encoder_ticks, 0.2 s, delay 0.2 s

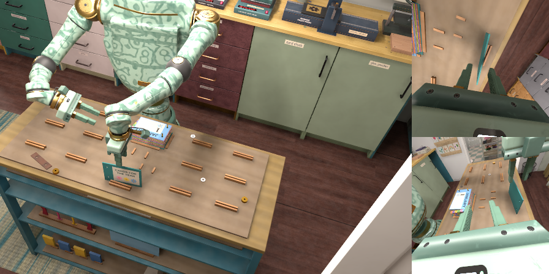R joints 41 33 -27 95 130 -94 -31, 480 -105 196, -4 90 -43, 100 4 0, 40. L joints 93 -5 -94 30 125 -102 153, 614 34 151, -1 -2 -100, 100 -7 -1, 36. Torso joints 358. Base. Camera 1431 346 1166, -70 -2 -72, -13 99 10
2519,2427,1736,3133,3527,984,1697,40,3104,1986,977,2391,3468,883,3793,36,358,0,0,2048

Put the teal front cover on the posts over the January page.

2519,2427,1736,3134,3526,985,1698,40,3101,1956,976,2335,3464,881,3781,36,358,0,0,2048
